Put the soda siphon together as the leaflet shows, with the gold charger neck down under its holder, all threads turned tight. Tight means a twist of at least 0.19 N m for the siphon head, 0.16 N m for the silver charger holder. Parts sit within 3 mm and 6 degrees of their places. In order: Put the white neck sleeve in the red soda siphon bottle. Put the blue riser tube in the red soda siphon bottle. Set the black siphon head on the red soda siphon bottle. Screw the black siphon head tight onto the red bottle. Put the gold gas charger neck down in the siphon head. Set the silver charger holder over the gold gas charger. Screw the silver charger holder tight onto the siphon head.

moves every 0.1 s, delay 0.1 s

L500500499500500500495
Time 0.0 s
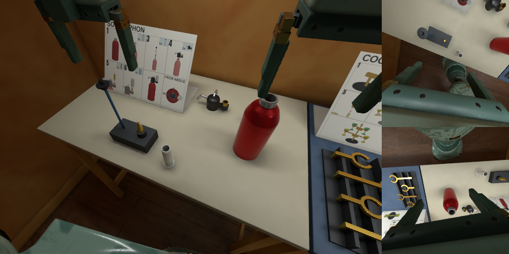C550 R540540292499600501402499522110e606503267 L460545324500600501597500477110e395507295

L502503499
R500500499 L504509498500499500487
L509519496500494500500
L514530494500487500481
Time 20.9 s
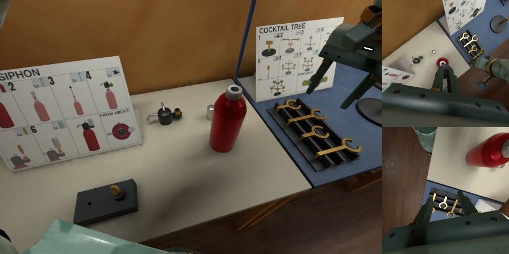C550 R574563320500600500427500569059e614504259 L530506339519594528583500444011e462494303

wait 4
L499499499
hold
hold
hold
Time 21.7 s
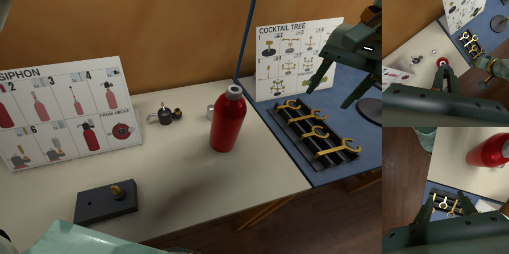C550 R574563320500600500427500569059e615504260 L530506339519594528583500444011e462495304

L502504498
L503508498
L502511498
L501514499
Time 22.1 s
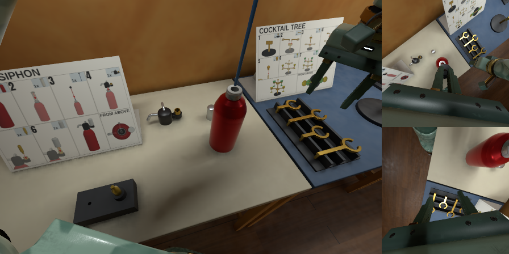C550 R574563320500600500427500569059e614504260 L531509338519594528583500444011e461495305

L500521499
L500528499
L500538500
L500547500e488530518
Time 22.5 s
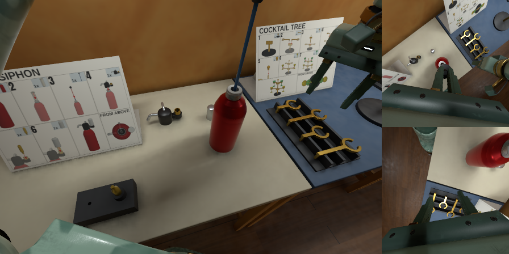C550 R574563320500600500427500569059e615504260 L531517338519594528583500444011e458500309

L499551499e489534518
L499552499
L500552498
L500550499
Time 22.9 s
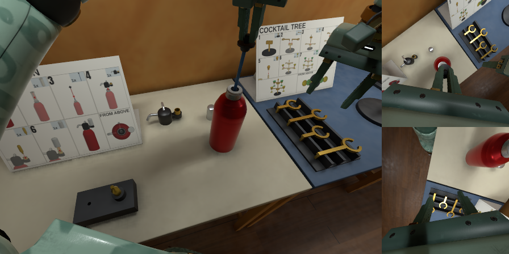C550 R574562320500600500427500569059e615504259 L531542338519594528583500444011e453514316

L500543499
L499534499
L499523499e498519504
L500514499
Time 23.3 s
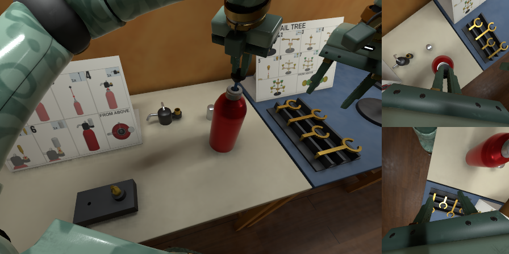C550 R574562320500600500427500569059e615504259 L531559338520594528583500444011e450525319

L500506499
hold
hold
hold
L500500500
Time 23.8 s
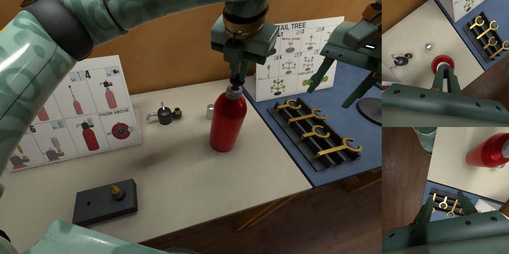C550 R574562320500600500427500569059e614504259 L531561338520594528583500444011e450528320

hold
hold
L499501500
L499503501
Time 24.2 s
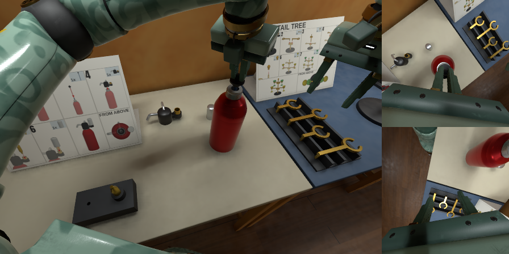C550 R574562320500600500427500569059e614504259 L531561338520594528583500444011e450528320

L500505501
L500507500
L500508499
L499508499
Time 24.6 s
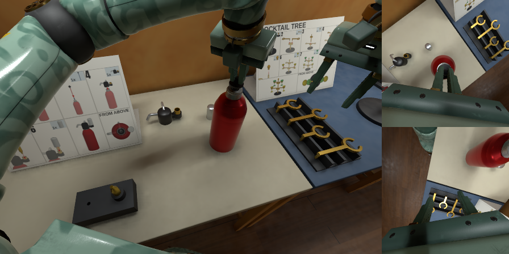C550 R574562320500600500427500569059e614504259 L531564338520594528583500444011e450530320

L499506500
L500504500
L500502500
hold
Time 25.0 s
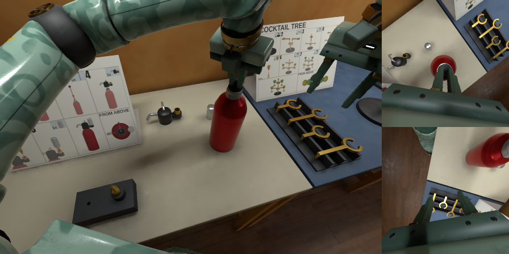C550 R574562320500600500427500569059e614504259 L531566338520594528583500444011e449532320

hold
L500499499500500500525
hold
hold
hold
